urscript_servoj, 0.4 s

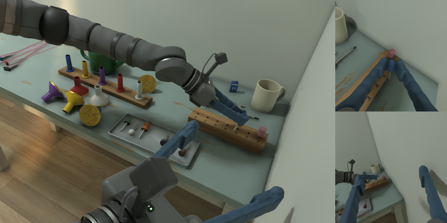R joints 15 76 -27 137 6 -38 -91, 555 -266 1096, 94 33 -11, 33 -94 -4, 124. L joints 66 16 -76 62 -147 36 30, 809 -8 903, 73 -42 -53, -42 -90 14, 18. Camera 380 -441 1359, 33 71 -63, 93 -37 7
servoj([0.2545, 1.3250, -0.4790, 2.3912, 0.1009, -0.6700, -1.5853]) # right
rq_move(0) # right
servoj([1.1510, 0.2715, -1.3251, 1.0868, -2.5735, 0.6264, 0.5192]) # left
rq_move(219) # left

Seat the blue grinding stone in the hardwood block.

servoj([0.2554, 1.3242, -0.4797, 2.3915, 0.1016, -0.6712, -1.5859]) # right
servoj([0.9327, 0.1392, -0.9901, 0.8980, -2.8748, 0.2429, 0.4170]) # left
rq_move(235) # left
